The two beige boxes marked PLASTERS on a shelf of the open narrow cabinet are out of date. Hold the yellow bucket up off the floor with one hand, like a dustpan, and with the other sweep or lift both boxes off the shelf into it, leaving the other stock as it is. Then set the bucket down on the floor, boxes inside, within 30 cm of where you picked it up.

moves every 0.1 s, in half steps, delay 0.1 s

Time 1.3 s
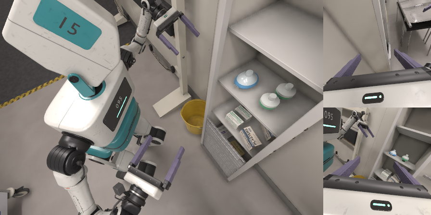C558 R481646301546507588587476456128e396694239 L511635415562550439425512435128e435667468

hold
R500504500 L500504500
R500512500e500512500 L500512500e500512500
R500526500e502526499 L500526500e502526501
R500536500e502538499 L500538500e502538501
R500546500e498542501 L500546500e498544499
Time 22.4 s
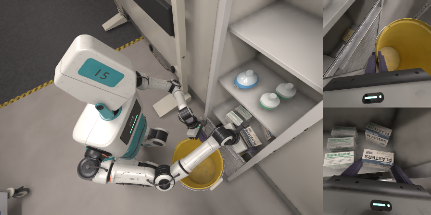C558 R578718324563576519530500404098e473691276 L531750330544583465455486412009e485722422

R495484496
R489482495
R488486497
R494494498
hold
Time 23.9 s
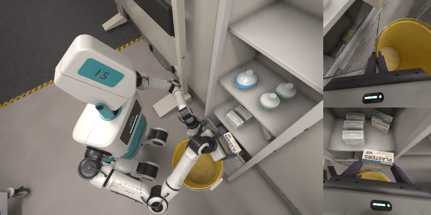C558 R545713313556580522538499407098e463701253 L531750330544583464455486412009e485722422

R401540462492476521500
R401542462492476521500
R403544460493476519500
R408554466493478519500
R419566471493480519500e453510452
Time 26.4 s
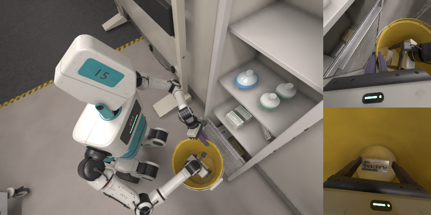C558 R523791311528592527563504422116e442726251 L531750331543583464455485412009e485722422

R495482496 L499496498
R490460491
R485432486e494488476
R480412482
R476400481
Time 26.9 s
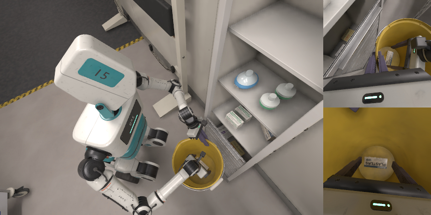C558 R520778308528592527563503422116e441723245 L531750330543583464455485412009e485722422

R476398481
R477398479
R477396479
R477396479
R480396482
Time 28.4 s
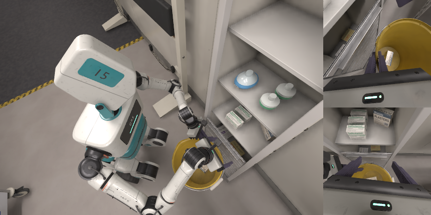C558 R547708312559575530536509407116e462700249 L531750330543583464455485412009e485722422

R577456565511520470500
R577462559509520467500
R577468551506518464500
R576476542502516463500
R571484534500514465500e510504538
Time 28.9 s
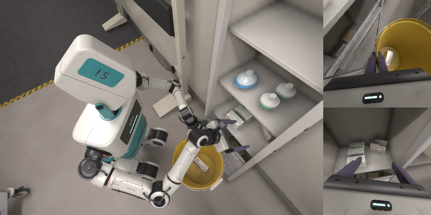C558 R568698327583552522521507403116e468700264 L531750330543583464455485412009e485722422

R567486529500512465500e514482518
R556490524498510468500e519438491
R545496517497508474500e522398479
R532498505497506482500e518398486
R521502498499504489500e509428496
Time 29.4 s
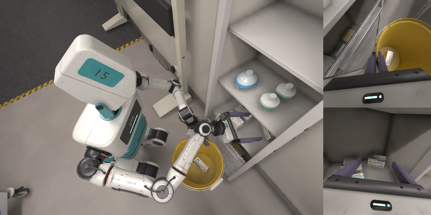C558 R583696332595529512512500401116e473682264 L531750330543583464455485412009e485722422

R511502497e506458502
hold
hold
hold
R510506501
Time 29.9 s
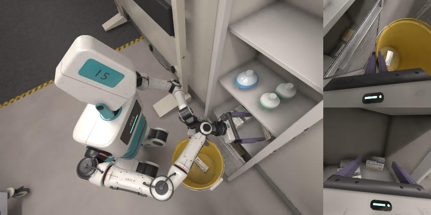C558 R584696332595528512512500401116e474676265 L531750330543583464455485412009e485722422

R524518505500498500497
R538530506499498502500
R547536509499498502500
R551538510499498502500
R549534510
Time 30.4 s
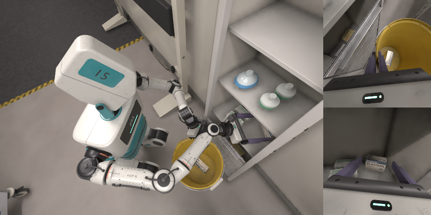C558 R596705334595529513514500401113e475680275 L531750330543583464455485412009e485722422

R543528508500498500500
R533524507
R522514504
R512506503
R506504502
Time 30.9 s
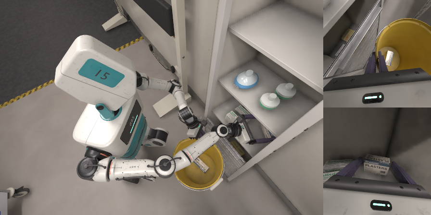C558 R603709335595529514515500401113e475682287 L531750330543583464455485412009e485722422

R502502501
hold
hold
R506500500
R512498501500500500483
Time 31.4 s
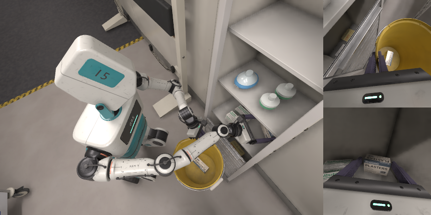C558 R604710336595529514515500401113e475682289 L531750330543583464455485412009e485722422

hold
R502498501
hold
hold
hold
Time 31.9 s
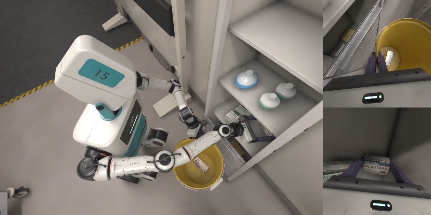C558 R605709336595529514515500401098e475681291 L531750330543583464455485412009e485722422

hold
hold
R500498500
R496492499
R492484500
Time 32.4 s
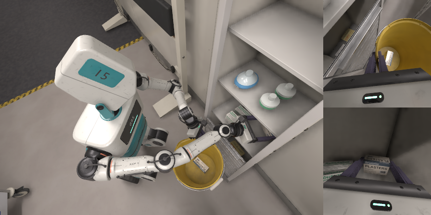C558 R605709336594530514515500401098e475681290 L531750330543583464455485412009e485722422

R490480499
R488480499
R490488497
hold
R500500500
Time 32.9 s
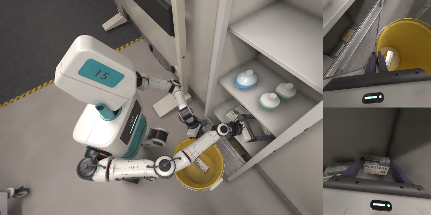C558 R602705335595529514515500401098e476680285 L531750330543583464455485412009e485722422

hold
R498498501
R486492498
R472484494e498486454
R453474489e496482432
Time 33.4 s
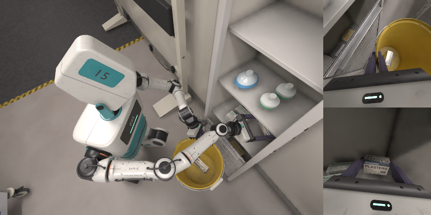C558 R598703335595529514515500401098e476679280 L531750330543583464455485412009e485722422

R435464486
R428460482
R427458478499500502500
R430458470499502502500
R432460462499502504500
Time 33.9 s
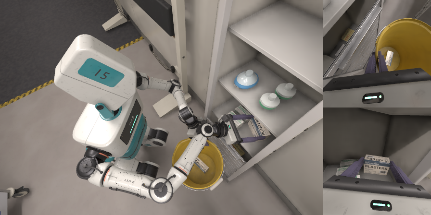C558 R580693329594530513514500401098e472674259 L531750330543583464455485412009e485722422

R429460455498502506500e475466435 Le498500506
R423460449498504506500e469462433
R415474449499502510500
R408492451498502514500
R406514459497500518500
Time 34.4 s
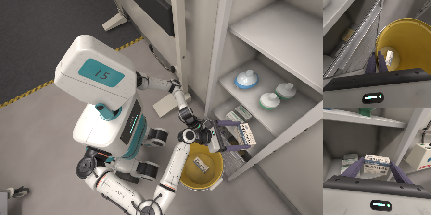C558 R555686315591539511512500401098e463666241 L531750330543583464455485412009e485722422

R404532465496498522500e462484452
R405546469495498526500
R408556472496498528500
R409562477496496528500
R410568479496496528500
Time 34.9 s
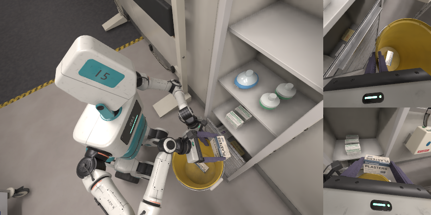C558 R532699308581557512515499401098e453665229 L531750330543583464455485412009e486722422

R412570482496496528500e472506474
R412570482496496528500e473502478
R417576483495496526500
R433586486495496524500
R467594493497498518500
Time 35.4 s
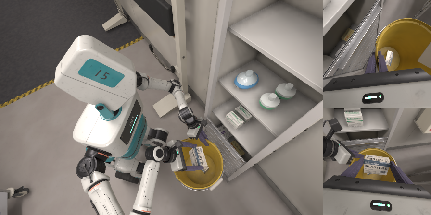C558 R510719303565575512519500402098e446669222 L531750330543583464455485412009e485722422

R498600499499498512500
R522598504e512548516
R535594508e517544521
R539592509500500500500e517544521
R539592509
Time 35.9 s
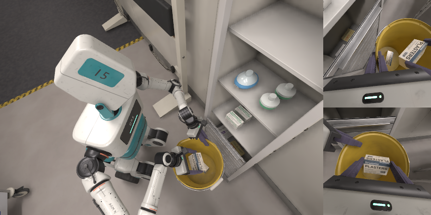C558 R515746304560579512519500402098e449683226 L531750330543583464455485412009e485722422

R537586508
R535580508
R531568507
R526554505501500498518e509524519
R518536503
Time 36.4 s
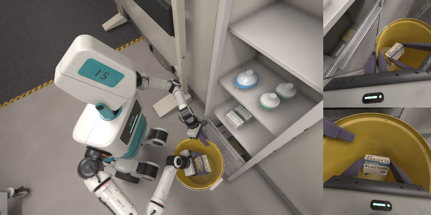C558 R524768306561579512519500402098e452694232 L531750330543583464455485412009e485722422

R510520501
R504508501
hold
R500500500
hold
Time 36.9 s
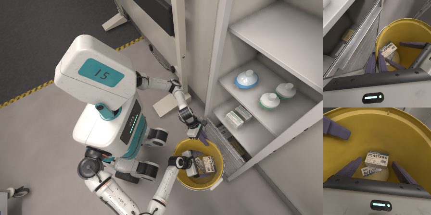C558 R525770306561578512519500402116e452695233 L531750330543583465455485412009e485722422

hold
R492484498 L500498500
R485464496 L502498501
R474436495
R465416492e489454472 L501498498
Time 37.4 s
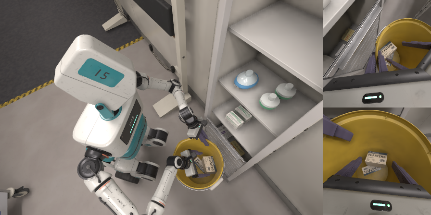C558 R522762305561578512519500402116e451692230 L531750331543583465455485412009e485722422

R459406491e487448471
R460404493e488448476
R460404493e488446478 L498496499
R460404493e487444480
R458404493
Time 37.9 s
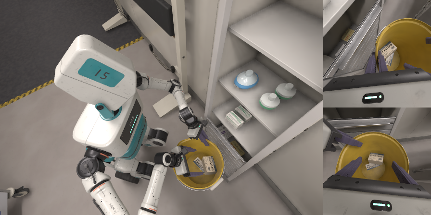C558 R510733303561578512519500402116e447677223 L531750331543583465455485412009e485722422

R460402495499500502500
R465402499499498504500
R468402503499498504500
R472400511499496504500e500434508
R476400518498496506500e506432514 L498494499
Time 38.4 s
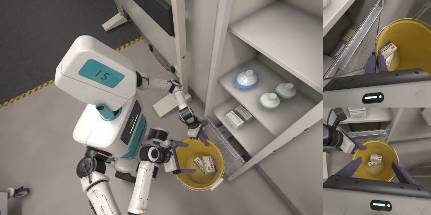C558 R501709303559580513521500402116e444662222 L531750331543583465455485412009e485722422

R478404519498496506500e507438519 L493486502495500503500
R481414517498498506500e507444521 L486476506494500507500
R486434515499498504500 L476452512493500509500
R491460510 L465434521492498512500
R497482503 L458418530492500514500
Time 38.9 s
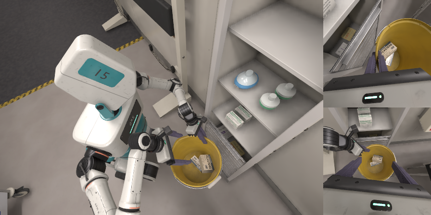C558 R497689307556582513524499403116e446649226 L526741334537585463456481412009e487719423

L454410539490502514500e519458522
L454410547491504510500e519442543
L457414557492506508500e511428563
R500498500 L464424571491510504500e488436580
L471436581490516497500e461452593
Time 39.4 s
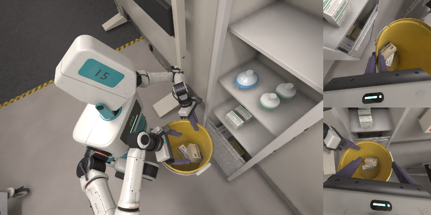C558 R497688307556582513524500403116e446649226 L513716350526586455451472418009e490704438

L484462593493522490500e427472604
L498482597493524481500e396476610
L507498585495520482500e392468596
L510504569498516485500e409472566
L510506561499516487500e427504531
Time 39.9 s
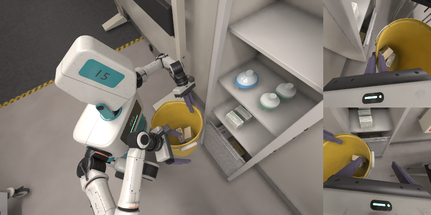C558 R497688307556582513524500403116e445649226 L513714372528580447431479431009e466698464

L510508567499516487500e435534511
L513508580501516488500e435546503
L513510587503514490500e445544495
L513508580504510495500e463534492
L512508576505506497500e477522492
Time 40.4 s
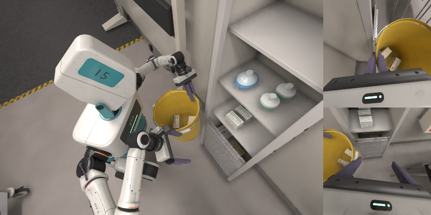C558 R497688307556582513524500403116e446649226 L517716391529579447420490441009e451708465

L512506576506504500500e484510498
L512510582510502503500e489500503
L513516593513498506500e482482514
L513526601512490508500e473482515
L513542601508480508500
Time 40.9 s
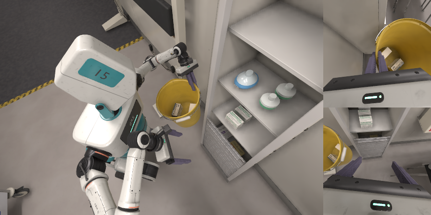C558 R497688307556582513524500403116e446648226 L521721418530586458421497438009e445707467

L511556594503472511500
L507564587499466512500
L502568575494462513500
L501568563492462512500
L499566554490462512500
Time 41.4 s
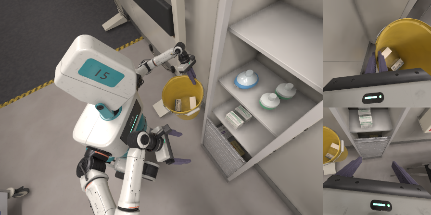C558 R497688307556582513523500403116e446649226 L523737438535588468443492418009e434715463

L499564549491464510500
L498564545489464509500
L497566541489464509500
L496572538489464509500
L494578536490464507500
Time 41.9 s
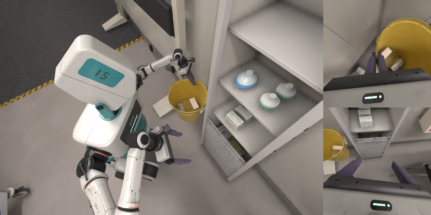C558 R497688307556582513523500403116e446649226 L523757450540588476477484404009e426723457

L493582531488464505500
L491590524488464505500e474536458
L487598517491466504500e475538449
L486602506491468502500
L484602498492470500500
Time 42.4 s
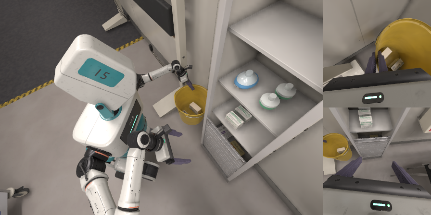C558 R497688307556582513524500403116e446648226 L520783457545588487511480403009e418732445

L482602491494472498500
L482602484494476498500
L482602483494478498500
L484598483494478498500e495528436
L485592486495482496500e502524442
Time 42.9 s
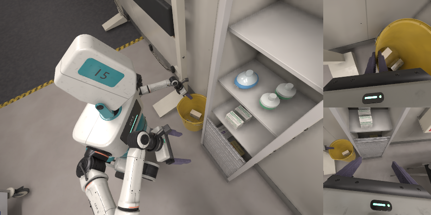C558 R497688307556582513523500403116e446648226 L516813454549587500535480408009e413741427

L489582489492488498500e507514467
L493574494e516506488
L499558498496500501500e519504499
L500544500498500499500e514502502
L500528500e510500503
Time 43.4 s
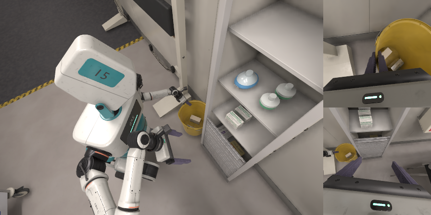C558 R497688307556582513523500403116e446649226 L514833452549587503540480411009e418744421

L499516498496500499500e505498504
L498508499e501498502
Le501500498
hold
L498502499
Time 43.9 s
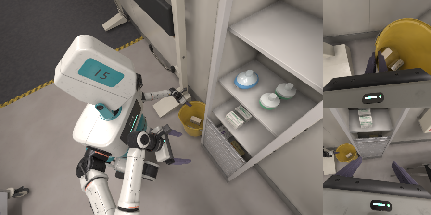C558 R497688307556582513523500403116e446648226 L514835452551586501540478411009e419744422

L498502499501500502536
L500502500504500501500
L500502500502500501500
hold
L499500502500500500539
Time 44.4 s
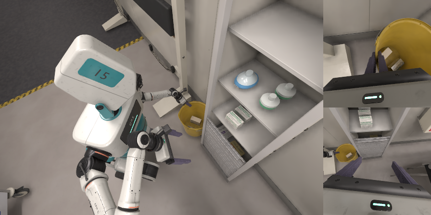C558 R497688307556582513523500403116e446648226 L515834452551586501540478411030e419744422

L494496500
L490490499499500502507
L485476500
L481456501500500500508
L475442501
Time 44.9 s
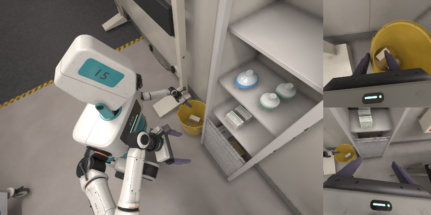C558 R497688307556582513523500403116e446649226 L511827452550586501540478411063e414743422

L469432500500500500505
L465426499
L465424499
L473436499500500500500
L482458499
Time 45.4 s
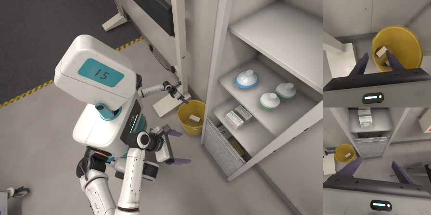C558 R497688307556582513523500403116e446648226 L502808452550586502540478411068e401739422

L489478501
hold
L500500500
hold
hold
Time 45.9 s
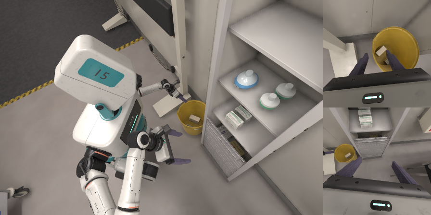C558 R497688307556582513523500403116e446648226 L501807452550586501540478411068e399738422

hold
hold
hold
hold
hold
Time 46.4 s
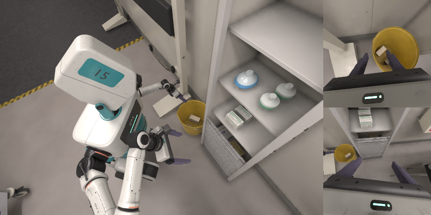C558 R497688307556582513523500403116e446648226 L501807452550586501540478411068e399738422

hold
hold
hold
hold
hold
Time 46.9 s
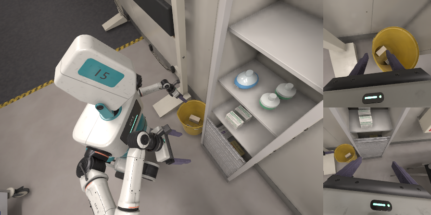C558 R497688307556582513523500403116e446648226 L501807452550586501540478411068e399738422

hold
hold
hold
hold
hold
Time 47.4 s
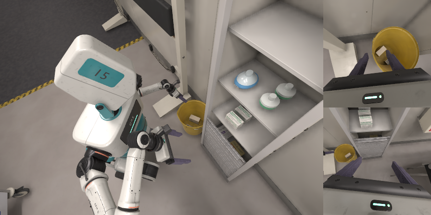C558 R497688307556582513523500403116e446648226 L501807452550586501540478411068e399738422

done
